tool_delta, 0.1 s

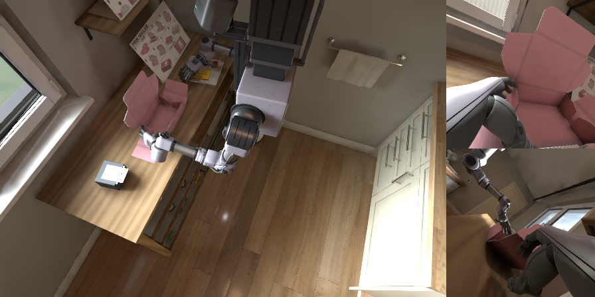R -240 1217 1109, -55 71 -44, -30 -66 -69, 46, tips 15 16 125, 23 77 126, 5 77 125, -14 78 122, -35 78 109. L -385 1225 762, 21 55 81, 97 -2 -24, 96, tips 17 32 111, 28 -126 110, 5 -125 112, -17 -120 113, -42 -114 94. Base. Camera 1286, -2 88 47, 100 2 0

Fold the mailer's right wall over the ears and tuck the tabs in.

R500500500500500500499t500500500i500500500m500500500r500500500l500500500 L492503505497500495500t498496502i499503502m500501501r500500501l499500500 B500500500
